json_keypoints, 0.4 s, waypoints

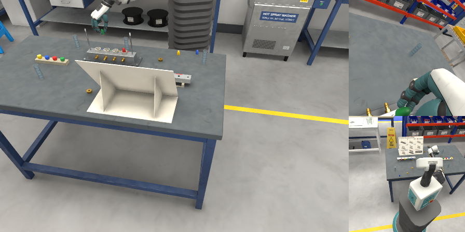R 472 -659 1043, 0 -2 -100, 37 -93 2, 10, tips 14 33 124, 24 58 125, 6 59 126, -10 43 56, -22 42 51. Base. Camera 1814 -544 1663, -68 16 -71, 22 98 1
{"arm": {"points": [472.1, -656.2, 1163.1, 466.9, -644.7, 1042.8, 478.0, -673.0, 1043.4], "thumb": [14.5, 33.0, 124.3], "index": [23.9, 57.7, 125.1], "middle": [6.3, 59.2, 125.5], "ring": [-9.8, 42.6, 55.6], "little": [-22.0, 41.9, 50.9]}, "base": [0.0, 0.0, 0.000]}

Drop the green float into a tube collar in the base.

{"arm": {"points": [473.2, -655.7, 1163.0, 469.4, -649.4, 1042.8, 476.8, -668.0, 1043.3], "thumb": [15.8, 46.0, 120.6], "index": [22.7, 52.2, 123.2], "middle": [5.9, 51.6, 122.0], "ring": [-10.2, 42.1, 56.0], "little": [-21.2, 40.7, 52.0]}, "base": [-13.4, 1.8, -0.044]}
